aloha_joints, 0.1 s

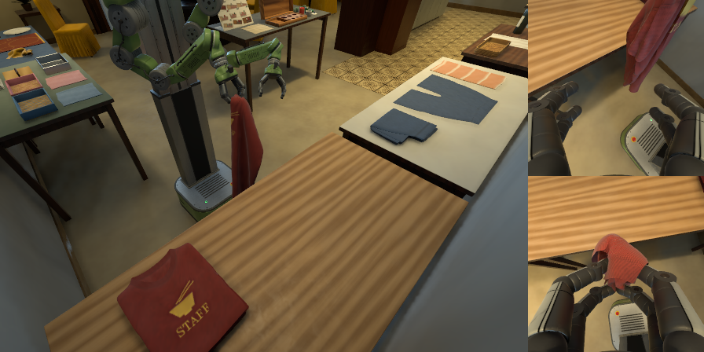R joints -35 -28 74 83 117 127 -98, 482 -7 1140, 53 0 -85, -14 -99 -9, 4, tips 20 -11 145, 18 8 143, -18 7 143, -18 -8 143. L joints 46 -39 66 79 98 -132 67, 413 276 1041, 48 -56 -67, -66 -74 15, 99, tips 18 58 147, 18 -58 146, -18 -58 146, -18 58 146. Torso joints 842. Base. Camera 1293 -610 1694, -52 48 -71, 69 72 -2
[0.808, -0.687, 1.147, 1.382, 1.709, -2.300, 1.175, 0.79, 0.018, 0.058, 0.147, 0.018, -0.058, 0.146, -0.018, -0.058, 0.146, -0.018, 0.058, 0.146, -0.615, -0.482, 1.291, 1.445, 2.040, 2.216, -1.713, 0.03, 0.020, -0.011, 0.145, 0.018, 0.008, 0.143, -0.018, 0.007, 0.143, -0.018, -0.008, 0.143, 0.842, 0.000, 0.000, 0.000]

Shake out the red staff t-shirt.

[0.817, -0.710, 1.119, 1.379, 1.809, -2.299, 1.074, 0.76, 0.018, 0.056, 0.147, 0.018, -0.056, 0.146, -0.018, -0.056, 0.146, -0.018, 0.056, 0.146, -0.616, -0.484, 1.292, 1.447, 2.039, 2.215, -1.715, 0.00, 0.018, 0.017, 0.128, 0.018, -0.028, 0.118, -0.018, -0.027, 0.118, -0.018, 0.028, 0.118, 0.842, 0.000, 0.000, 0.000]
